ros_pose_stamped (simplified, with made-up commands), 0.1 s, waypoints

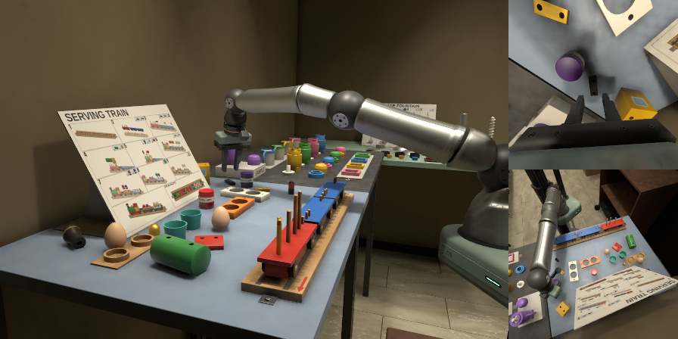R 607 -520 59, 7 -24 -97, 95 32 -1, 33. Camera 742 759 318, -16 -97 -20, -99 16 1
pose: {position: {x: 0.6075, y: -0.5198, z: 0.0588}, orientation: {x: 0.576, y: 0.807, z: -0.078, w: 0.100}}
gripper: {position: 0.0333}

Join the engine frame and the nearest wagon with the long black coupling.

pose: {position: {x: 0.6084, y: -0.5204, z: 0.0467}, orientation: {x: 0.576, y: 0.807, z: -0.078, w: 0.103}}
